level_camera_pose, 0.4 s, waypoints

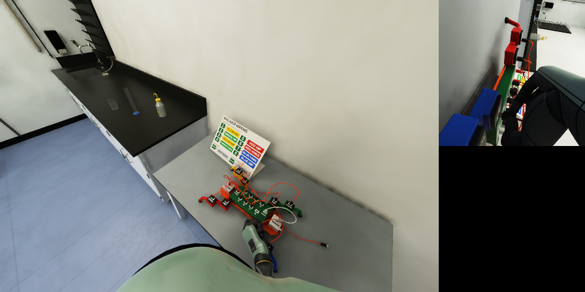R 194 766 243, 57 46 68, -73 -10 68, 1, tips 22 42 129, 24 69 131, 8 54 78, -14 51 69. Base. Head -24 44. Camera 869, 0 69 72, 100 0 0
R548692311557546568427490568001t500500500i500500500m500500500r500500500 B500500500 E500500

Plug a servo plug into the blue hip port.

R549693311557546568427490568000t502510496i502491495
